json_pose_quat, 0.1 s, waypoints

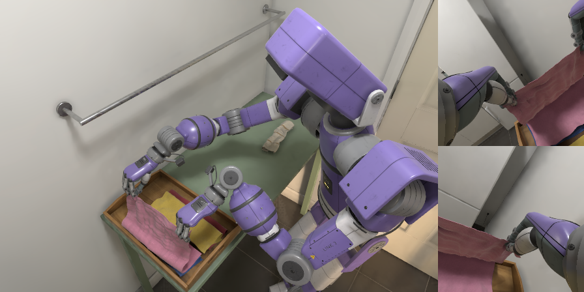R 626 -188 187, 33 14 -93, 88 33 36, 0, tips 14 44 124, 22 51 126, 4 50 126, -13 47 122. L 496 -3 187, 35 10 -93, -84 -40 -36, 0, tips 16 -42 126, 23 -53 126, 5 -48 126, -13 -47 122. Base. Camera 501 494 972, -18 -72 -68, -97 26 -2
{"right": {"position": [0.626, -0.188, 0.187], "rotation": [0.097, 0.560, 0.808, 0.153], "gripper": 0.000, "thumb": [0.014, 0.044, 0.124], "index": [0.022, 0.051, 0.126], "middle": [0.004, 0.050, 0.126], "ring": [-0.013, 0.047, 0.122]}, "left": {"position": [0.496, -0.003, 0.187], "rotation": [0.137, -0.827, 0.531, -0.122], "gripper": 0.000, "thumb": [0.016, -0.042, 0.126], "index": [0.023, -0.053, 0.126], "middle": [0.005, -0.048, 0.126], "ring": [-0.013, -0.047, 0.122]}, "base": [0.000, 0.000, 0.000]}

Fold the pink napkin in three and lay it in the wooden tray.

{"right": {"position": [0.627, -0.186, 0.188], "rotation": [0.101, 0.563, 0.805, 0.157], "thumb": [0.017, 0.057, 0.118], "index": [0.020, 0.041, 0.122], "middle": [0.005, 0.043, 0.123], "ring": [-0.013, 0.048, 0.121]}, "left": {"position": [0.498, -0.003, 0.189], "rotation": [0.143, -0.826, 0.530, -0.126], "thumb": [0.017, -0.062, 0.119], "index": [0.020, -0.040, 0.122], "middle": [0.005, -0.044, 0.124]}}
